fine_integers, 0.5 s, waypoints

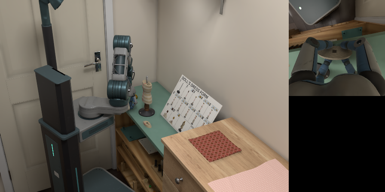R 403 56 18, 0 1 -100, 97 24 0, 37, tips 0 -29 157, 27 0 157, 0 28 157, -28 0 156. Base. Camera -999 -1467 1300, 62 60 -50, 70 -71 0
40339,5587,1763,-19358,-24685,-45,3746,0,-2876,15718,2738,0,15677,0,2771,15653,-2757,0,15650,0,0,0

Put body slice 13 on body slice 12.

43690,6248,1771,-19369,-24698,-58,4240,0,-3076,15718,3038,0,15777,0,3071,15753,-3057,0,15750,-4,1,-2
